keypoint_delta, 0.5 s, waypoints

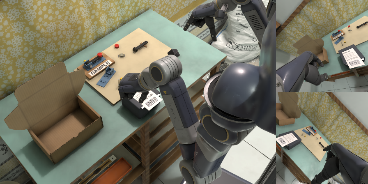R 206 769 905, 0 100 0, -84 1 54, 72, tips 15 -12 123, 16 105 124, 6 44 74, -10 40 66, -22 39 60. L -32 813 641, 0 100 0, 84 -1 -54, 13, tips 15 -27 124, 15 -66 125, 6 -44 74, -10 -40 66, -22 -39 60. Base. Camera 1056, -2 77 63, 100 3 0

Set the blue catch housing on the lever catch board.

R503498498495501502503501497t500500500i500500500m500500501r500499500l501500500 L503499498496499502504499497t500500500i499500500m500500500r500500500l500500500 B537500500
